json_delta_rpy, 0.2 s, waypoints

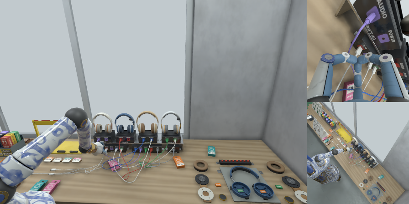R 696 -73 64, 77 -5 -63, 23 -91 35, 2, tips 0 -10 130, 7 3 129, -7 4 130. Base. Camera -289 -551 784, 94 8 -33, 7 -100 -4

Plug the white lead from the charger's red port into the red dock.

{"arm": {"position": {"x": -25.6, "y": 24.8, "z": 37.7}, "rotation": {"roll": 0.0, "pitch": 6.8, "yaw": 6.1}, "grip": 0.14, "thumb": {"thumb_x": 0.0, "thumb_y": -7.6, "thumb_z": 2.9}, "index": {"index_x": 8.8, "index_y": 6.1, "index_z": 3.4}, "middle": {"middle_x": -8.4, "middle_y": 4.7, "middle_z": 2.4}}}
